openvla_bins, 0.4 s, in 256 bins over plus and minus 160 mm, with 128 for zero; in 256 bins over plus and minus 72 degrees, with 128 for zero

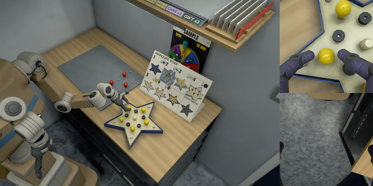R -334 249 819, -1 64 77, 41 -70 59, 126, tips 0 -74 146, 0 74 147. L -71 82 1334, 52 43 74, 24 75 -61, 35, tips 0 25 145, 0 -26 146. Base. Camera 1158, 1 -64 -77

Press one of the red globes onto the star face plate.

128 128 128 128 128 128 255 128 128 128 128 128 128 136 72 152 128 122 120 76 128 129 128 128 128 128 128 128 128
